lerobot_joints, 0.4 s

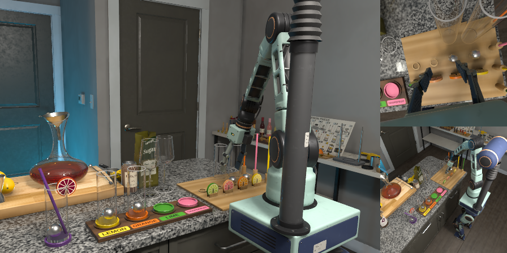R joints 30 15 5 126 18 27 -44, 446 -153 1024, 28 4 -96, 5 -100 -3, 73. Torso joints 424. Base. Camera -521 728 1397, 81 -56 -16, -57 -82 2
{"j1.pos": 30.0, "j2.pos": 14.6, "j3.pos": 4.5, "j4.pos": 125.6, "j5.pos": 17.8, "j6.pos": 27.1, "j7.pos": -43.6, "grip.pos": 53, "t1.pos": 424.3, "forward.pos": 0.0, "left.pos": 0.0, "turn_left.pos": 0.0}

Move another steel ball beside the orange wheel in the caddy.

{"j1.pos": 30.5, "j2.pos": 20.5, "j3.pos": 2.5, "j4.pos": 121.7, "j5.pos": 15.9, "j6.pos": 25.0, "j7.pos": -42.0, "grip.pos": 53, "t1.pos": 424.3, "forward.pos": -0.1, "left.pos": 0.0, "turn_left.pos": 0.0}
